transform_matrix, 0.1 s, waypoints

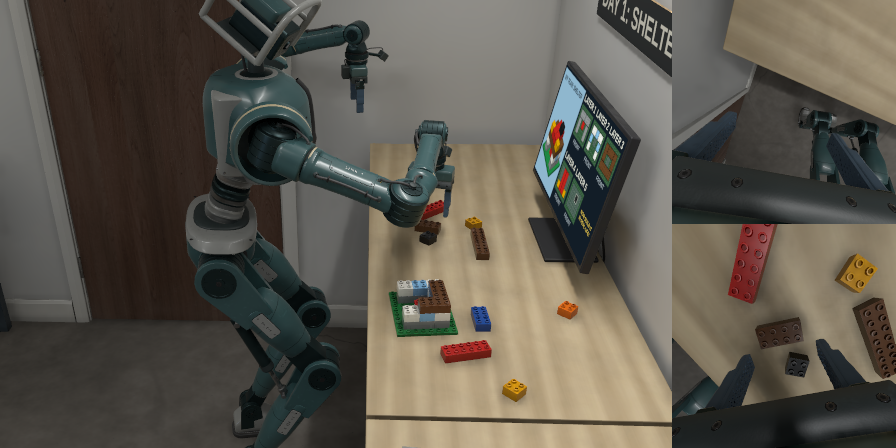R 447 -73 67, 0 -1 -100, 90 -44 1, 76. L 332 398 202, 1 0 -100, 0 -100 0, 110. Base. Camera 3 -1720 934, 11 87 -47, 99 -13 -1
right matrix: 0.438 0.899 0.003 0.447 0.899 -0.438 -0.006 -0.073 -0.004 0.005 -1.000 0.067; gripper: 0.076
left matrix: 1.000 0.000 0.006 0.332 0.000 -1.000 0.003 0.398 0.006 -0.003 -1.000 0.202; gripper: 0.110
base: 0.000 0.000 0.000

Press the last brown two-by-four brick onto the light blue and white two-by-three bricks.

right matrix: 0.457 0.890 0.003 0.449 0.890 -0.457 -0.005 -0.065 -0.003 0.005 -1.000 0.059
left matrix: 1.000 0.000 0.000 0.332 0.000 -1.000 0.000 0.398 0.000 0.000 -1.000 0.202
